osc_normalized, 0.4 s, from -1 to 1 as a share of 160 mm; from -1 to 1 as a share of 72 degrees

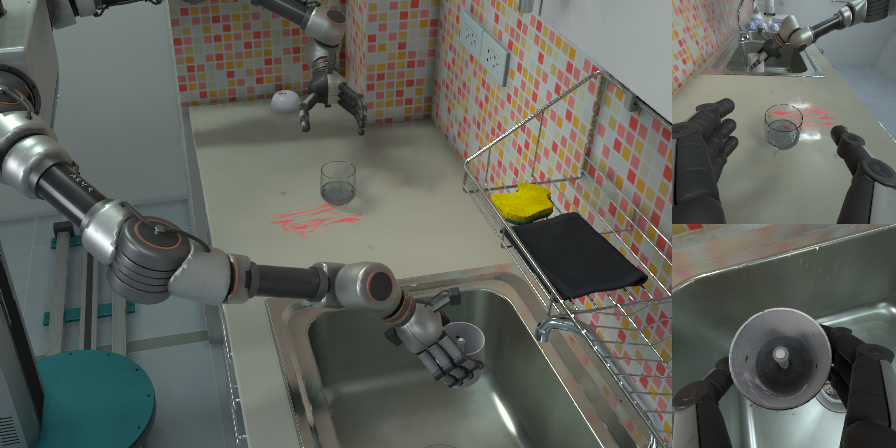R 784 -580 826, 72 -10 -69, -18 -98 -4, 76, tips 0 -49 145, 23 38 147, 0 45 146, -23 43 147. L 692 -9 987, -9 -94 -33, -99 10 -1, 103, tips 0 61 145, 23 -60 147, 0 -60 147, -23 -59 147. Camera 346 -1492 1791, 19 80 -57, 97 -23 0

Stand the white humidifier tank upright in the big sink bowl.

[0.075, -0.014, -0.502, 0.000, 0.000, 0.000, 0.02, 0.000, 0.000, 0.000, 0.000, 0.000, 0.000, 0.000, 0.000, 0.000, 0.000, 0.000, 0.000, 0.000, 0.000, 0.000, 0.000, 0.000, 0.000, -0.65, 0.000, 0.000, 0.000, 0.000, 0.000, 0.000, 0.000, 0.000, 0.000, 0.000, 0.000, 0.000]
